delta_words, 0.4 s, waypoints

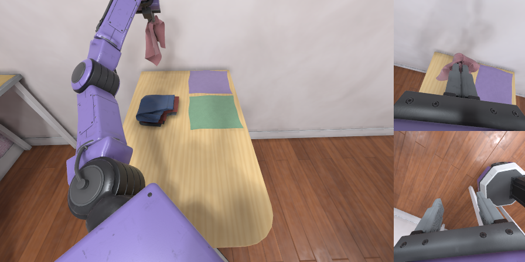R 504 471 -43, 0 100 1, -72 0 -70, 66. L -193 215 804, -10 67 74, 99 0 13, 5. Base. Head 45 50. Camera 1382, 0 77 64, 100 0 0

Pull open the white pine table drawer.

R right 0 L right 0 open 2 E500500
